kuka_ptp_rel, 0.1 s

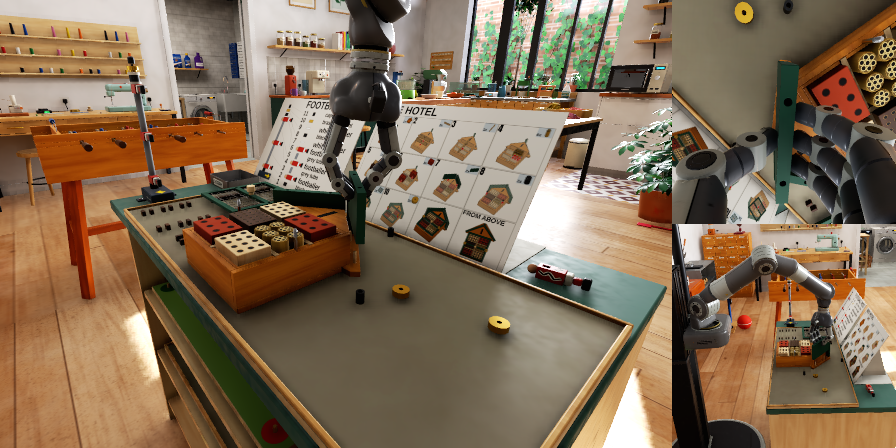R joints 27 52 46 93 -56 65 -124, 640 59 152, -5 5 -100, -73 68 8, 9, tips 0 -17 175, 30 16 178, 0 16 178, -30 16 178. Torso joints 768. Camera 186 -328 309, 67 65 -36, 69 -72 0

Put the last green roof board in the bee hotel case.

PTP_REL {A1 -0.32, A2 0.61, A3 -0.41, A4 -0.12, A5 -0.18, A6 -0.60, A7 0.38}
GRIP(0.0)
